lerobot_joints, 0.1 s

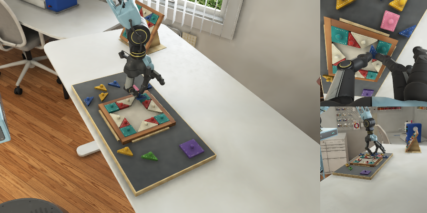R joints -21 39 -17 115 28 26 -34, 660 75 100, 6 2 -100, 96 28 6, 7, tips 0 -16 176, 30 111 167, 0 15 178, -30 111 167. Torso joints 621. Base. Camera 229 -751 822, 42 63 -65, 87 -49 8
{"j1.pos": -20.8, "j2.pos": 39.4, "j3.pos": -17.5, "j4.pos": 115.2, "j5.pos": 28.2, "j6.pos": 25.8, "j7.pos": -34.1, "grip.pos": 5, "thumb_x.pos": 0.0, "thumb_y.pos": -15.8, "thumb_z.pos": 175.9, "index_x.pos": 30.3, "index_y.pos": 110.6, "index_z.pos": 167.3, "middle_x.pos": 0.0, "middle_y.pos": 14.7, "middle_z.pos": 178.3, "ring_x.pos": -30.3, "ring_y.pos": 111.3, "ring_z.pos": 167.2, "t1.pos": 621.1, "forward.pos": 0.0, "left.pos": 0.0, "turn_left.pos": 0.0}

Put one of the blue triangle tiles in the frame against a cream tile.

{"j1.pos": -15.7, "j2.pos": 40.1, "j3.pos": -17.2, "j4.pos": 113.9, "j5.pos": 27.8, "j6.pos": 26.4, "j7.pos": -38.4, "grip.pos": 0, "thumb_x.pos": 0.0, "thumb_y.pos": -11.8, "thumb_z.pos": 174.3, "index_x.pos": 30.3, "index_y.pos": 110.7, "index_z.pos": 167.2, "middle_x.pos": 0.0, "middle_y.pos": 9.1, "middle_z.pos": 176.4, "ring_x.pos": -30.3, "ring_y.pos": 110.9, "ring_z.pos": 167.5, "t1.pos": 621.7, "forward.pos": 0.0, "left.pos": 0.0, "turn_left.pos": 0.0}
